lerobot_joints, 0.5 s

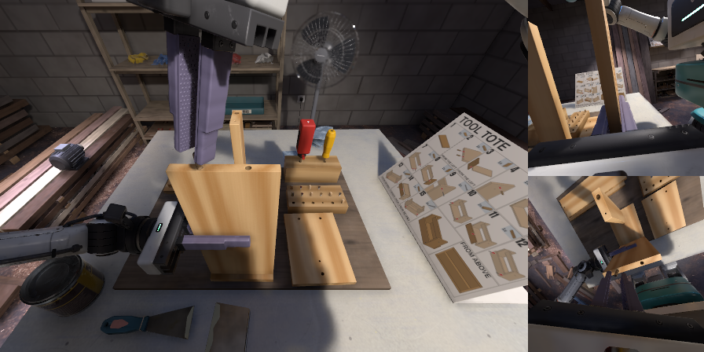R joints 116 5 -72 80 -59 99 118, 352 82 392, -9 24 -97, -55 -82 -16, 22. L joints 76 63 -111 115 14 41 46, 353 37 191, -1 -100 1, -100 1 0, 15. Torso joints 314. Base. Head 0 43. Camera 153 0 528, 73 0 -68, 0 -100 0
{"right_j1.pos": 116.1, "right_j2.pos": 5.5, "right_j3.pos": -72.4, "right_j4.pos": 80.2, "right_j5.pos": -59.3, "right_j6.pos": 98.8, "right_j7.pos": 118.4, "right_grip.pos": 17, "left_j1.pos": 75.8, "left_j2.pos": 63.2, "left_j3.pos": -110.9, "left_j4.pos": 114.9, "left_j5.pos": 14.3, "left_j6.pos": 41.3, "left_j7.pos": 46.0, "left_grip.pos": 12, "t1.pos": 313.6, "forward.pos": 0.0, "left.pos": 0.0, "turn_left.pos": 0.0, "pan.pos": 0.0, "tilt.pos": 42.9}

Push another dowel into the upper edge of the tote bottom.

{"right_j1.pos": 114.3, "right_j2.pos": 7.8, "right_j3.pos": -68.3, "right_j4.pos": 86.2, "right_j5.pos": -64.6, "right_j6.pos": 100.0, "right_j7.pos": 92.2, "right_grip.pos": 17, "left_j1.pos": 75.5, "left_j2.pos": 63.1, "left_j3.pos": -111.0, "left_j4.pos": 114.5, "left_j5.pos": 14.3, "left_j6.pos": 41.5, "left_j7.pos": 45.7, "left_grip.pos": 0, "t1.pos": 313.4, "forward.pos": 0.2, "left.pos": 0.0, "turn_left.pos": 0.0, "pan.pos": 0.1, "tilt.pos": 42.9}
